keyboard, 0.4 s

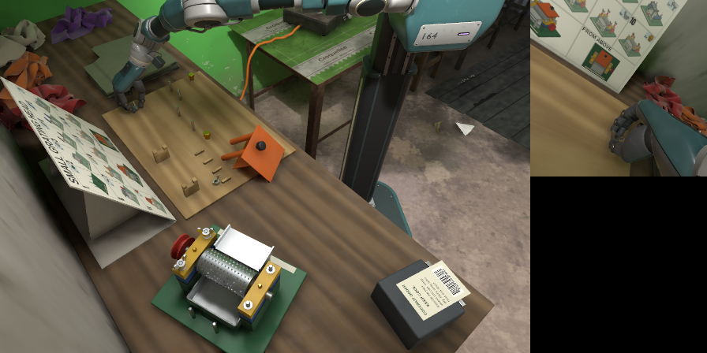R -414 732 900, 1 100 0, -84 1 -54, 11, tips 15 33 125, 24 58 126, 6 59 126, -10 40 66, -21 39 60. Base. Camera 1556, -1 77 64, 100 2 0

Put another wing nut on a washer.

> s1 x11 thumb 0 3 -2 index -1 -1 -1 middle 0 -1 -2
